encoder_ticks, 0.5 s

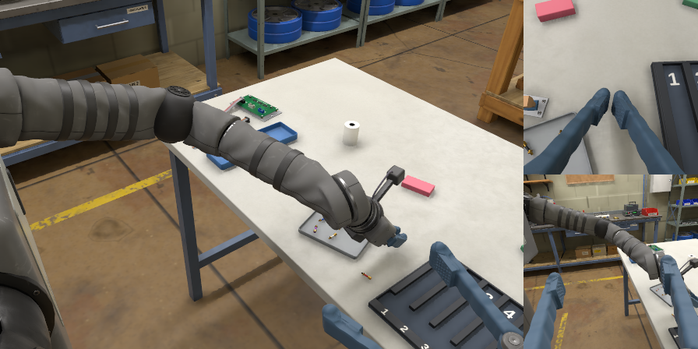R joints 11 40 20 114 -85 109 -88, 393 -251 342, 5 100 -7, 99 -4 9, 124. L joints 69 10 -91 73 50 -79 -86, 717 -8 38, 69 2 -72, -9 -99 -11, 4. Camera 120 -441 720, 43 67 -61, 85 -53 0
2170,2502,2280,3350,1076,3283,1047,124,2838,2157,1007,2881,2618,1149,1065,4

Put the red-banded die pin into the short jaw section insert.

2170,2503,2280,3351,1075,3283,1047,124,2893,2188,994,2901,2842,1187,746,7
